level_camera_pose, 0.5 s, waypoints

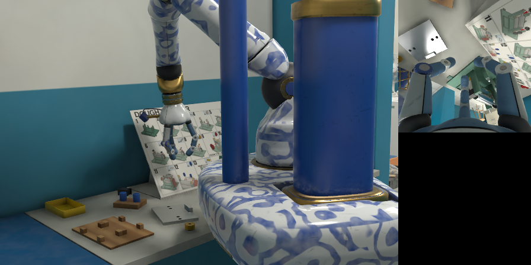R -68 257 1313, 7 99 9, 54 -12 83, 41, tips 0 -29 147, 25 14 147, -25 15 147. Base. Camera 407, 0 15 99, 100 3 0
R483564578507599509554488583041t500500500i500500500m500500500 B500500500

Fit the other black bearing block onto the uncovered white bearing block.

R449580583506599516539483590041
